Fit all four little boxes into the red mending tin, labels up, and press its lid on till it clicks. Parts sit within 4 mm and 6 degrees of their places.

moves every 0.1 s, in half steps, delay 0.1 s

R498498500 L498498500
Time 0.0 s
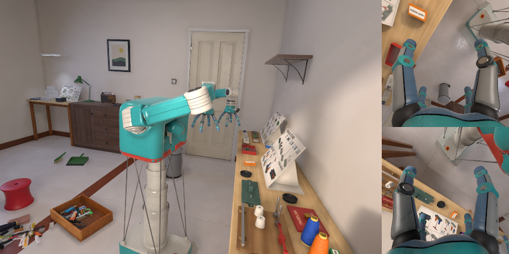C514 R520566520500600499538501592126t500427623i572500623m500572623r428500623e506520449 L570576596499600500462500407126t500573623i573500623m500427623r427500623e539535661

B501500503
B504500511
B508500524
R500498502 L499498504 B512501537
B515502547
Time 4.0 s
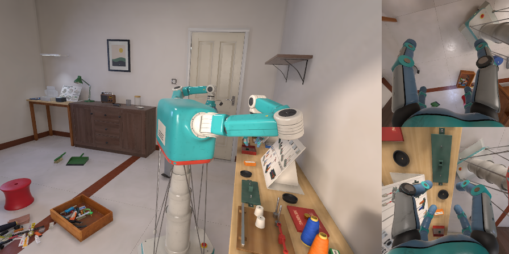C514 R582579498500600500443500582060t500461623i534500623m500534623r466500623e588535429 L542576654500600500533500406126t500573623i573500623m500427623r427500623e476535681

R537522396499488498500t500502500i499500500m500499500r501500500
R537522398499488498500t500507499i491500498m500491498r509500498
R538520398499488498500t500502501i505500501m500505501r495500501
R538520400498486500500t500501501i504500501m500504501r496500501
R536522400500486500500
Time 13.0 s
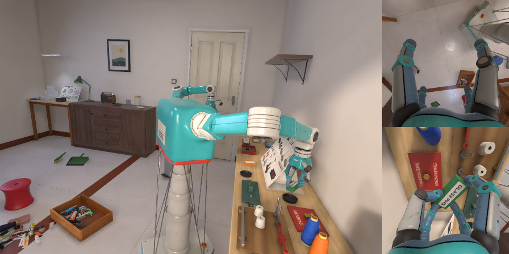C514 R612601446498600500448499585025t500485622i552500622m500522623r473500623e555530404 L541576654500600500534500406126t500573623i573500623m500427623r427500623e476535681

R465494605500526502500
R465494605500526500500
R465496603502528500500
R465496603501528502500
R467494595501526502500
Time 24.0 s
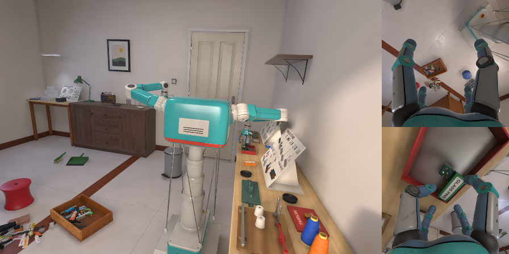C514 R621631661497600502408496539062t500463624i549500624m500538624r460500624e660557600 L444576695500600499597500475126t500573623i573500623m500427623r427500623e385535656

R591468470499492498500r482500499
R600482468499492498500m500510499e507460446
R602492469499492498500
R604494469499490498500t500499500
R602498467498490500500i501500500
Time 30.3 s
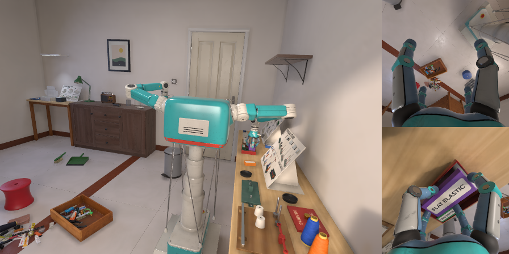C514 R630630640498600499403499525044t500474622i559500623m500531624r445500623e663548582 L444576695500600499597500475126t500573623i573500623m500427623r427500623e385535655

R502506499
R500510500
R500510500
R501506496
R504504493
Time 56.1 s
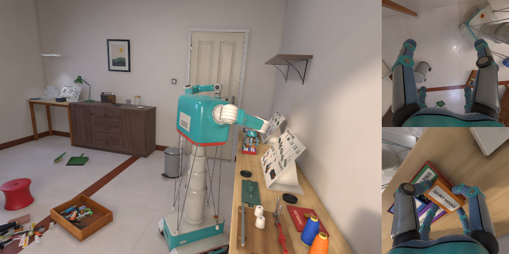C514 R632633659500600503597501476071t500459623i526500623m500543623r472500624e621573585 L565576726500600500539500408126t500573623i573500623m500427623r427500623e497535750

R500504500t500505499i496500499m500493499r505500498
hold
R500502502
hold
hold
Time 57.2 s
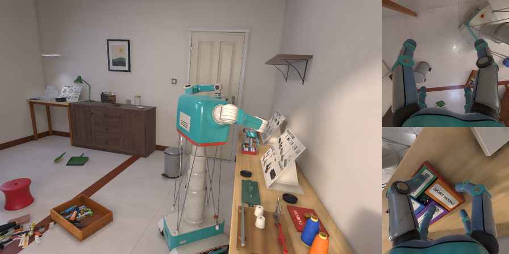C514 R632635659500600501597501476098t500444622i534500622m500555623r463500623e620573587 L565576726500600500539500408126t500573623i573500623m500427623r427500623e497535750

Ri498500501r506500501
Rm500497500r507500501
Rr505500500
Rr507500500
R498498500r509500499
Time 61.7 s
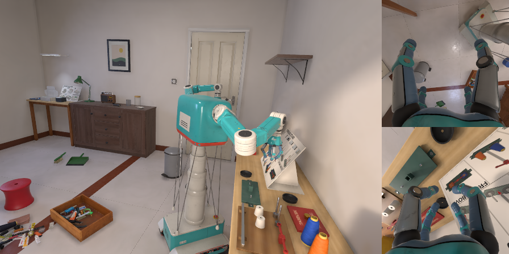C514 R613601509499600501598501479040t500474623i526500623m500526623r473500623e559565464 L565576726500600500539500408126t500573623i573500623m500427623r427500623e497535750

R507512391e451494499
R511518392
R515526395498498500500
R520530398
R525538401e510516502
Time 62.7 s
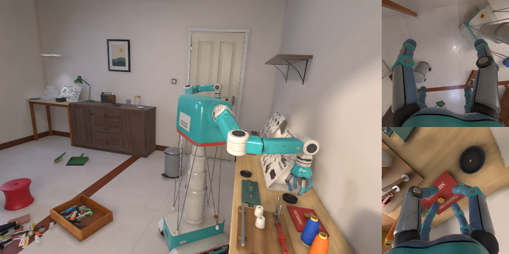C514 R625618454499600501598501480040t500474623i526500623m500526623r473500623e555567464 L565576726500600500539500408126t500573623i573500623m500427623r427500623e497535750

R526530442
R517516463496500499500
R506506483
hold
R500500500
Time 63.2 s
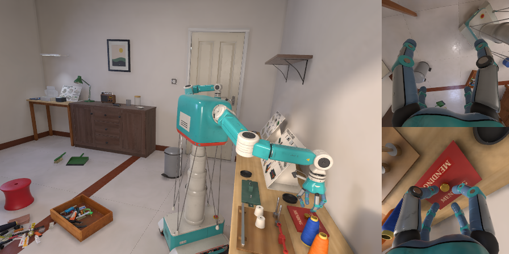C514 R631626440499600500598501480040t500474623i526500623m500526623r473500623e564568465 L565576726500600500539500408126t500573623i573500623m500427623r427500623e497535750

hold
hold
hold
R496520501502500499500
R494544501
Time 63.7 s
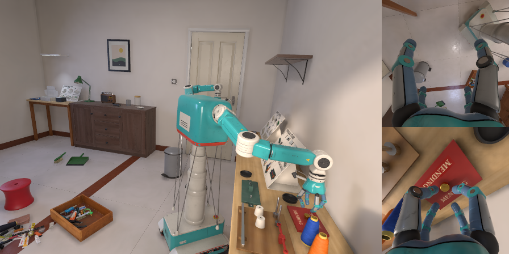C514 R631626440499600500598501480040t500474623i526500623m500526623r473500623e564568465 L565576726500600500539500408126t500573623i573500623m500427623r427500623e497535750

R496550501502500500500
R498540501
R498522500
hold
hold
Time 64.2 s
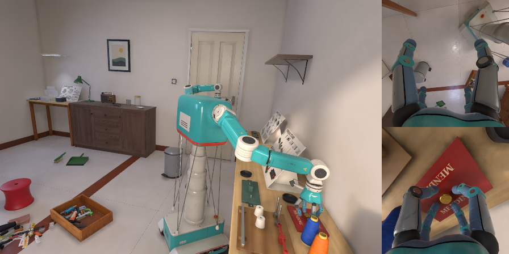C514 R631637440499600501598501480040t500474623i526500623m500526623r473500623e565574467 L565576726500600500539500408126t500573623i573500623m500427623r427500623e497535750

hold
Rt500505500i495500500m500496500r505500500
hold
Rt500505500i495500500m500495500r505500500
Rt500505500i495500500m500495500r505500500
Rt500505500i495500500m500495500r505500500
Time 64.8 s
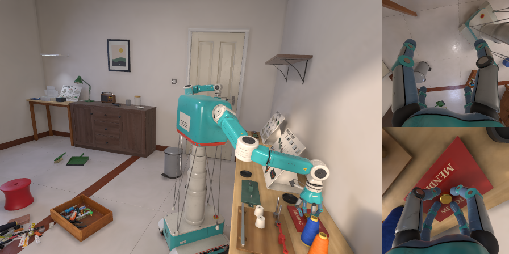C514 R631637440499600501598501480030t500479623i522500623m500522623r478500623e565574467 L565576726500600500539500408126t500573623i573500623m500427623r427500623e497535750

Rt500505500i495500500m500495500r505500500
Rt500505500i494500500m500495500r505500500
Rt500505500i494500500m500495500r505500500
Rt500501500i499500500m500500499r506500500
Rt500504498i494500497m500494498r506500498
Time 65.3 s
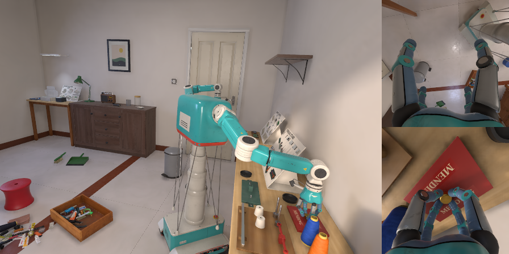C514 R631637440499600501598501480020t500485624i517500624m500518624r483500624e565574467 L565576726500600500539500408126t500573623i573500623m500427623r427500623e497535750

Rt500510494i485500491m500485492r514500492
Rt500512493i481500490m500482491r517500490
hold
hold
R500494500 L500494500
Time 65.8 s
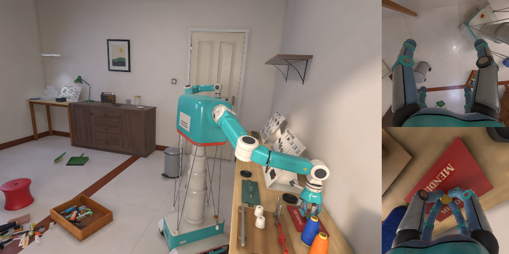C514 R631637440499600501598501480017t500486623i516500623m500517623r485500623e565574467 L565576726500600500539500408126t500573623i573500623m500427623r427500623e497535750

R500484500t500510495e500490502 L500482500e501494502
R500468500e500480502 L498468500e503484503
R500454500e498472501 L498456500e503476503
R498448500e498470501 L498450500e506476501
R500452500e498468501 L500452500e504472501
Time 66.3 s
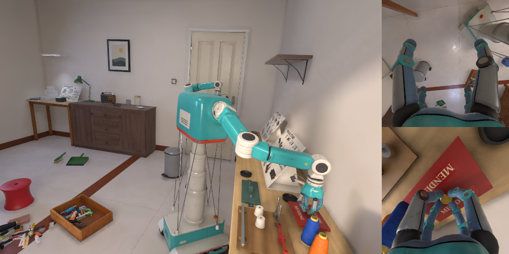C514 R631629440499600501598501480017t500486623i516500623m500517623r485500623e565570467 L565569726500600500539500408126t500573623i573500623m500427623r427500623e498532750

R500462502e500470502 L500464500e502472500
R500464502t500512494i480500489m501481490r517500490e500470502 L500464500e502472500
R500464500t500513493i479500488m501480489r518500489e500470502 L498464500e502472500
R498464500m501479488r519500488e500470502 L498464500e502474500
R498460500t500514493i477500487m501478488r520500488e500468502 L500460500e504472501
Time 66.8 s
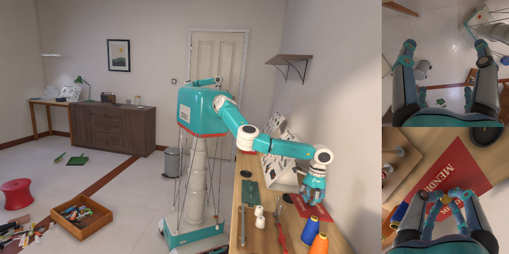C514 R631620440499600501598501480017t500486623i516500623m500517623r486500623e564561467 L565559726500600500539500408126t500573623i573500623m500427623r427500623e499524750

R500458500t500513493i479500488m501480489r518500489e501468502 L500458500e502468500
R500460500t500510495i482501491m501484492r515501492e501468502 L500462500e502470500
R500462500m501484492e501470502 L500464500e502472500
R498472500m501484492e501476504 L498472500e500476502
R498484500t500511494i480501489m501482491r517501491e503486505 L498484500e500486502
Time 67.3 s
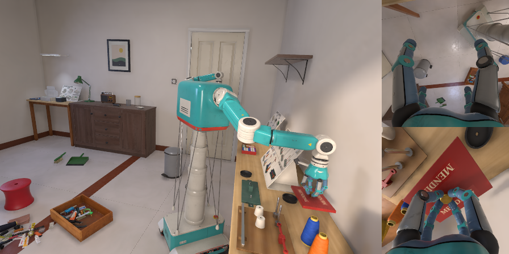C514 R631609440500600501598501480017t500486623i516500623m500517623r486500623e565553468 L565549726500600500539500408126t500573623i573500623m500427623r427500623e500516751

Rt500513493i478501487m501479489r519501489
R500498500t500515492i476501485m501477487r521501487 L500498500
Rm501477487r521501487
Ri476501486m501477487r521501487
Ri476501486m501477487r521501487
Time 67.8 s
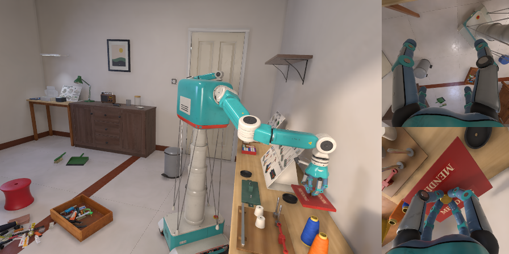C514 R631608440499600501598501480017t500487623i515500623m500516623r486500623e565551469 L565548726500600500539500408126t500573623i573500623m500427623r427500623e500514751

R491490512i476501486m501477487r521501487
R481482530i476501486m501477487r521501487
R465472551i476501486m502477487r521501487
R453466569502500500500i476501486m502477487r521501487
R444466579i476501485m502477486r521501487
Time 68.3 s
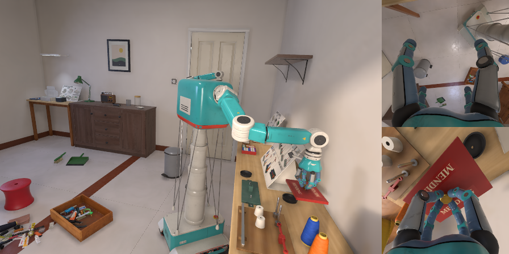C514 R625604448500600501598501480017t500487623i515500623m500516623r486500623e558551467 L565548726499600500539500408126t500573623i573500623m500427623r427500623e500514751

R438470582i476501485m502477486r521501487
R434478581502502500500i476501486m502477487r521501488
R432486580i476501486m502477487r521501487
R437492586504500501500i476501486m502477487r521501487
R445496592i476501485m502477487r521501487
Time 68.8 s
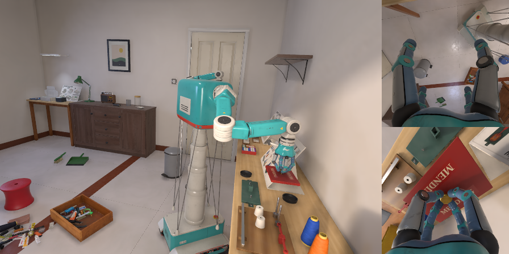C514 R607598470500600501598501479017t500487623i515500623m500516623r486500623e538552469 L565548726499600500539500408126t500573623i573500623m500427623r427500623e500514751

R464496598i476501485m502477487r521501487
R486496604i476501486m502477487r521501488e504506501
R504498606501502502500i476501486m502477487r521501488e534492487
R516498605i476501485m502477487r521501487e560486481
R527496603i476501485m502477487r521501487e583480479
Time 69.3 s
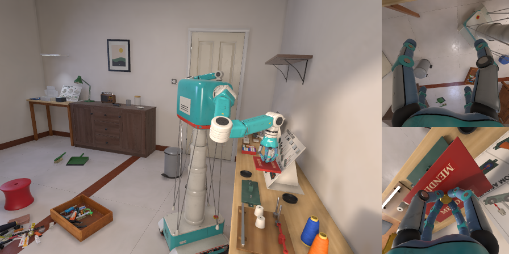C514 R601598498499600502598502479017t500487623i515500623m500516623r486500623e534554470 L565548726500600500539500408126t500573623i573500623m500427623r427500623e500514751

R533496602i476501485m502477487r521501487e601482483
R533500602i476501486m502477487r521501488e613478490
R531500602502502500500i476501486m502477487r521501488
R529502603i476501485m502477487r521501487
R529504605i476501485m502477487r521501487
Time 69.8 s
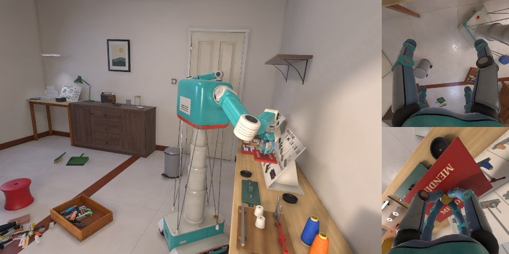C514 R608598523498600502598502478017t500487623i515500623m500516623r486500623e562550468 L565548726500600500539500408126t500573623i573500623m500427623r427500623e500514751

R525504604502500500500t501514492i476501485m502477487r521501487e614530549
R522506606504500501500t501514492i476501485m503477487r521502487e605534560
R520508605t501514492i476502485m503477487r521502487e600532571
R518508605t501514492i476502485m503477487r521502487e595528578
R516508605502502500500t501514492i476502485m503477487r521502487e590516581
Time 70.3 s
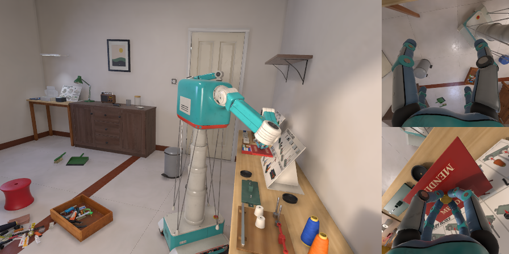C514 R615601555498600503598503478017t500487623i515500623m500516623r486500623e592559483 L565548726500600500539500408126t500573623i573500623m500427623r427500623e500514751

R514510604t501514492i476502485m503477487r521502487e581512585
R514512604t501514492i476502485m503477487r521502487e571514593
R514514604t501514492i476502485m503477487r521502487e562512595
R516514605t501514492i476502485m503477487r521502487e548518600
R517516603t501514492i476502485m503477487r521502487e534524600
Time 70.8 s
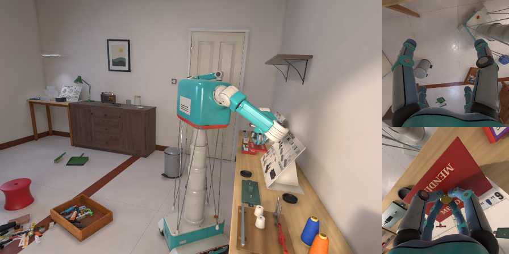C514 R619605584497600504597503478017t500487623i515500623m500516623r486500623e614563508 L565548726500600500539500408126t500573623i573500623m500427623r427500623e500514751

R517518603t501514492i476502485m503477487r521502487e526522601
R517520603t501514492i476502485m503477487r521502488
R519522603502502500500t501514492i476502485m503477487r521502488
R522524600t501514492i476502485m503477487r521502488
R522528598t501514492i476502485m503477487r521502488
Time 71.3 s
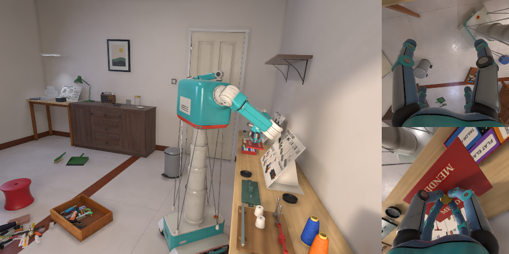C514 R624611613496600504597505477017t500487623i515500623m500516623r486500623e620568536 L565548726500600500539500408126t500573623i573500623m500427623r427500623e500514751

R523532596t501514492i476502485m503477487r521502488
R524536590t501514492i476502485m503477487r521502488
R522540581502500499500t501514492i476502485m503477487r520502488
R515538557t501514492i476502485m503477487r520502488
R507530530t501514492i476502485m503477487r520502488
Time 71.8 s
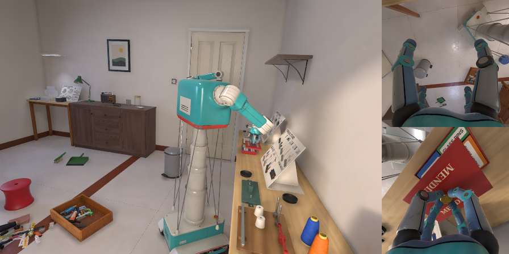C514 R629621635496600504597505477017t500487623i515500623m500516623r486500623e618568562 L565548726500600500539500408126t500573623i573500623m500427623r427500623e500514751

R502518509t501514492i476502485m503477487r520502488
R500506502t501513493i477502486m503479488r519502489
Rt501509495i481502489m503483491r514502492
Rt501509495i481502489m503483491r514502493
Rt501509495i481502489m503483491r514502493
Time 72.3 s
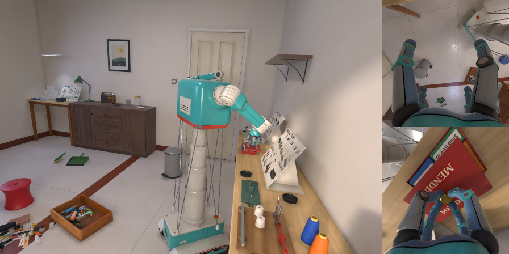C514 R630626640496600505597505477017t500486623i515500623m500516623r486500623e616568566 L565548726500600500539500408126t500573623i573500623m500427623r427500623e500514751

Rt501510495i481502489m503483491r514502492
Rt501510495i481502489m503483491r514502492
Rt501510495i481502489m503483491r514502492
Rt501510495i481502489m503483491r514502492
R492496508503500503500t501510495i481502490m503483491r514502493
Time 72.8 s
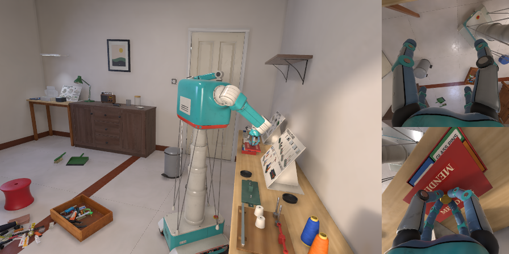C514 R630626640496600505597505477017t500486623i515500623m500516623r485500623e616568566 L565548726500600500539500408126t500573623i573500623m500427623r427500623e500514751

R483496519509502504500t501510495i481502490m503483491r514502493
R480500522t501510495i481502490m503483491r514502493
R485504521504500501500t501510495i481502489m503483491r514502493
R490504514t501510495i481502489m503483491r514502493
Rt501510495i481502489m503483491r514502493
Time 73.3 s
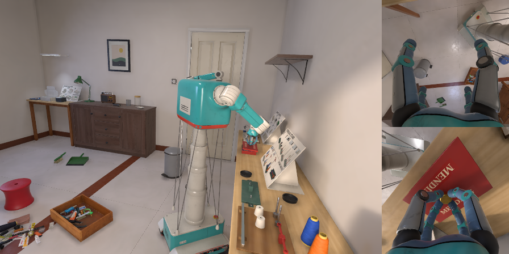C514 R627626644494599510597508476017t500486623i515500623m500516623r485500623e614569568 L565548726500600500539500408126t500573623i573500623m500427623r427500623e500514751

Rt501510495i481502489m503483491r514502493
Rt501510495i481502490m503483491r514502493
Rt501510495i481502490m503483491r514502493
R498500500t501510495i481502489m503483491r514502492
R498506500t501510495i481502489m503483491r514502493
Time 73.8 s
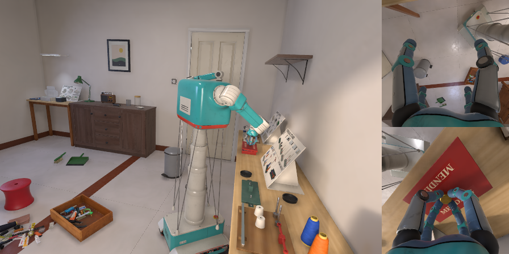C514 R626627645494599510597508476017t500486623i515500623m500516623r485500623e614570569 L565548726500600500539500408126t500573623i573500623m500427623r427500623e500514751

R498508501t501510495i481502489m503483491r514502493
R501502506t501510495i481502489m503483491r514502493
R502498509t501510495i481502489m503483491r514502493
R502498509498500501500t501510495i481502489m503483491r514502493
R499502506491500502500t501510495i481502489m503483491r514502493
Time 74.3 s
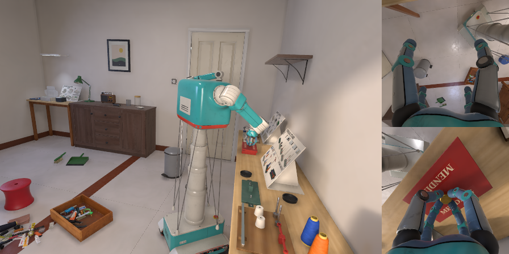C514 R627628646494599510597508476017t500486623i515500623m500516623r485500623e613570570 L565548726500600500539500408126t500573623i573500623m500427623r427500623e500514751

R495502505491500502500t501510495i480502489m503482490r515502492
R493498504t501512494i479502487m503480489r518502490
R489496502t501511495i480502489m503481490r516502492
R489498502499500496500t501510495i482502490m503483491r514502493
R491502502498500491500t501510495i481502490m503483491r514502493
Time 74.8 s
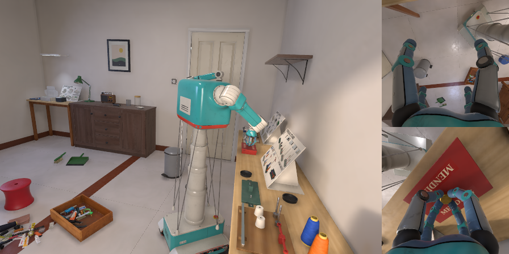C514 R625629647493600505597508476017t500486623i515500623m500516623r485500623e612568574 L565548726500600500539500408126t500573623i573500623m500427623r427500623e500514751

R493504503498498491500t501510494i480502489m503482490r515502492
R496504499497500493500t501512493i479502487m503480489r518502490
R498502500499500496500t501513493i478502486m503479488r519502489
Rt501513493i478502486m503479488r519502489
Rt501513493i478502486m503479488r519502489
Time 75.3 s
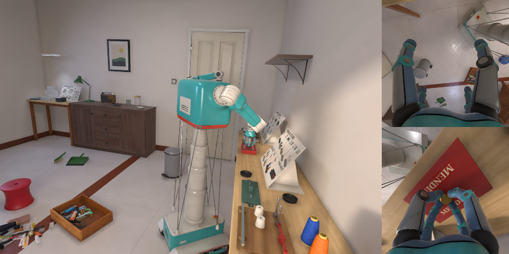C514 R625631647499600503597501476017t500486623i515500623m500516623r485500623e611569575 L565548726500600500539500408126t500573623i573500623m500427623r427500623e500514751

Rt501513493i478502486m503479488r519502489
Rt501513493i478502486m503479488r519502489
R498500500t501513493i478502487m503479488r519502489
R499506498t501513493i478502487m503479488r519502489
R498512500t501513493i478502486m503479488r519502489
R498516500t501513493i477502486m503479488r520502489
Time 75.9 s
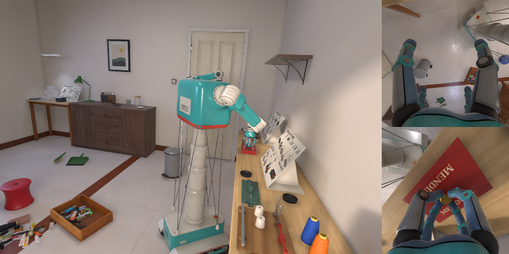C514 R625631647499600503597501476017t500486623i515500623m500516623r485500623e611569575 L565548726500600500539500408126t500573623i573500623m500427623r427500623e500514751

R499520498t501514492i477502486m503478487r521502488
R499522498t500515492i478500487r522500487
R498522500
hold
R499516498
